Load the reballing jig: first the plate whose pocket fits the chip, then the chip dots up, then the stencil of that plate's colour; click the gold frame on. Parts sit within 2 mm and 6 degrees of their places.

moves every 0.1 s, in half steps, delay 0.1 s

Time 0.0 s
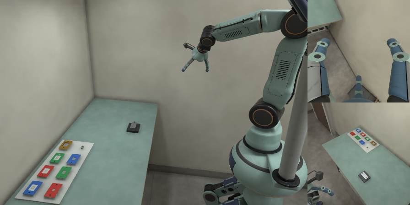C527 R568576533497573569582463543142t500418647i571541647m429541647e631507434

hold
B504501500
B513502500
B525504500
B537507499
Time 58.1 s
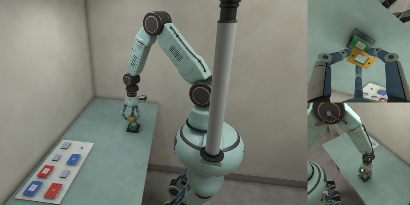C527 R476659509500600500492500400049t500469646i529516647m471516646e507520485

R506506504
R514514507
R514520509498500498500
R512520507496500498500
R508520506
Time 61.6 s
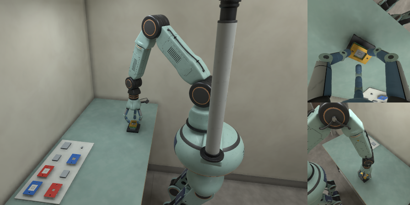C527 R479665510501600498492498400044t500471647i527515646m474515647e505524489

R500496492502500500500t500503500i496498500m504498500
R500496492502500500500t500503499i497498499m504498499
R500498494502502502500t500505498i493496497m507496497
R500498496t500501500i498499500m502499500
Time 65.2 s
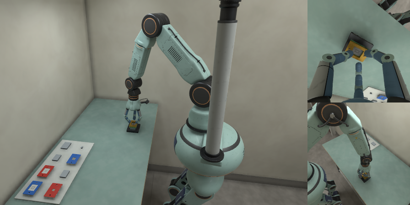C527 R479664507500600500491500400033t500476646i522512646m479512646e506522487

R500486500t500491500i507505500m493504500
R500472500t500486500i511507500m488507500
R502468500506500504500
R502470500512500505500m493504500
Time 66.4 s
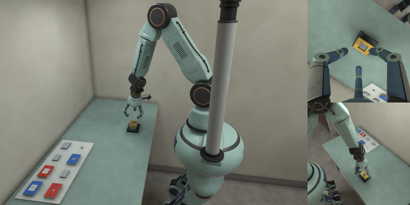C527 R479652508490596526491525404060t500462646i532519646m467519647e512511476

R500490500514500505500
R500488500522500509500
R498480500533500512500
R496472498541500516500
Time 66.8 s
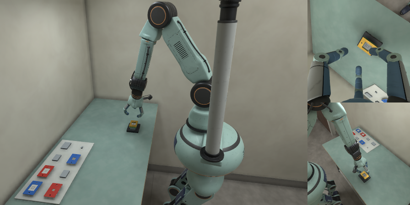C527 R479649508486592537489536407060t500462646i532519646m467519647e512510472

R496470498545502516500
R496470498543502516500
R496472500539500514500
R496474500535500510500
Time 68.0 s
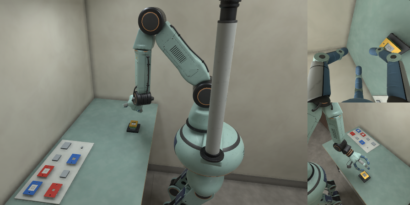C527 R477637509472558577478574437060t500462646i532519646m467519647e502515460

hold
hold
hold
hold
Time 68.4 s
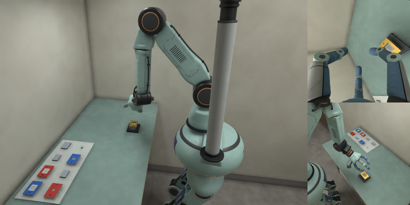C527 R477637509473558577478574437060t500462646i532519646m467519647e502515460

done
